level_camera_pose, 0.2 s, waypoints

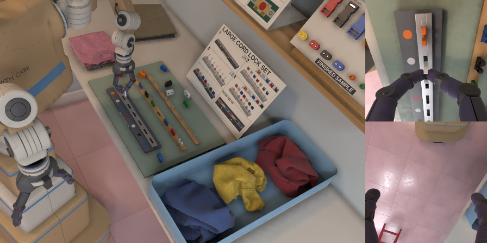R -211 803 412, 0 100 0, 63 0 77, 126, tips 0 -74 146, 0 74 147. L -89 1076 1075, 5 99 -13, 86 3 51, 0, tips 0 8 146, 0 -7 147. Base. Camera 1153, 11 75 65, 99 -14 0
R447701353500600500563500577126t500500500i500500500 L478769519505599487586503551000t500500500i500500500 B500500500

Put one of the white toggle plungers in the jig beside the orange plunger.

L478771518504599487586503551000t500492497i500513494
